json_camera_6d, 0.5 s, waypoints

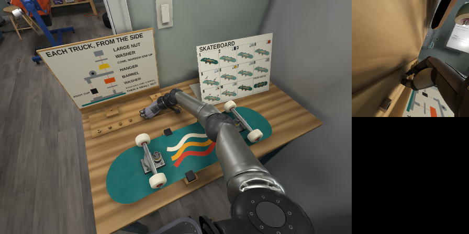R -160 -17 801, -65 2 76, -57 64 -51, 3, tips 12 27 105, 13 49 106, 5 37 62, -8 34 55. Base. Head -25 52. Camera 636, 0 -62 -79
{"arm": {"position": [-0.160, -0.017, 0.801], "rotation": [0.502, 0.765, 0.403, -0.573, 0.644, -0.508], "gripper": 0.003, "thumb": [0.012, 0.027, 0.105], "index": [0.013, 0.049, 0.106], "middle": [0.005, 0.037, 0.062], "ring": [-0.008, 0.034, 0.055]}, "base": [0.000, 0.000, 0.000], "head": [-0.435, 0.906]}

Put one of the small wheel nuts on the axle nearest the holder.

{"arm": {"position": [-0.159, -0.027, 0.790], "rotation": [0.503, 0.765, 0.403, -0.573, 0.644, -0.507], "gripper": 0.000, "thumb": [0.014, 0.033, 0.102], "index": [0.014, 0.043, 0.104], "middle": [0.005, 0.037, 0.058], "ring": [-0.008, 0.034, 0.052]}, "base": [0.000, 0.000, 0.000], "head": [-0.435, 0.906]}
